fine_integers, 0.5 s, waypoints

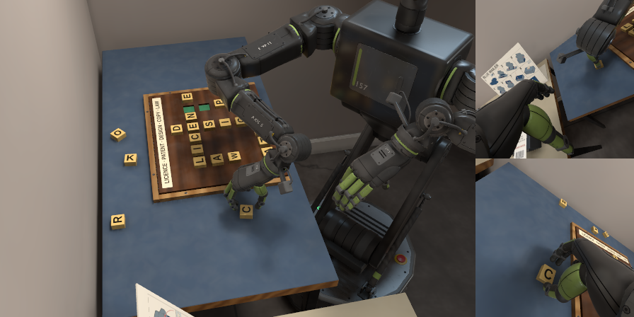R 483 -113 41, 0 0 -100, 62 -78 0, 42, tips 15 19 124, 24 75 125, 6 75 125, -10 40 66, -22 39 59. L 403 143 221, 1 0 -100, -87 50 -1, 96, tips 15 12 123, 21 -106 124, 4 -106 125, -13 -107 122, -28 -104 102. Base. Camera 1100 395 1016, -53 -46 -71, -66 75 0
48288,-11345,4105,29638,10343,18,4155,1497,1872,12389,2354,7526,12535,645,7529,12532,-982,4000,6601,-2159,3884,5950,40318,14251,22051,-15718,27103,-110,9600,1508,1197,12309,2109,-10567,12423,399,-10621,12529,-1253,-10687,12155,-2813,-10441,10220,0,0,0

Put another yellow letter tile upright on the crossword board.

48299,-11547,2101,29732,10259,-33,2812,1508,2428,12491,2355,6769,12525,644,6725,12522,-986,3992,6600,-2136,3880,5948,40311,14258,22037,-15718,27106,-108,9600,1508,1196,12310,2109,-10567,12423,399,-10621,12529,-1253,-10687,12155,-2813,-10441,10220,0,0,-2
